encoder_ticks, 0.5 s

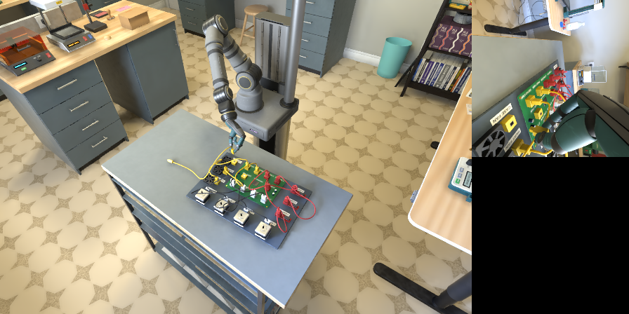R joints 75 32 99 135 -4 11 -90, 414 184 947, 58 4 -82, -8 100 -1, 2, tips 14 29 105, 14 48 106, 5 38 52. Torso joints 509. Base. Camera 1008 718 1758, -51 -45 -73, -62 78 -5
2905,2416,3175,3585,2007,2169,1024,2,14,29,105,14,48,106,5,38,52,509,0,0,2048

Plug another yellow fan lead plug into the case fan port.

2856,2471,3089,3669,1942,1980,961,0,14,39,102,15,38,102,5,38,53,509,0,0,2048
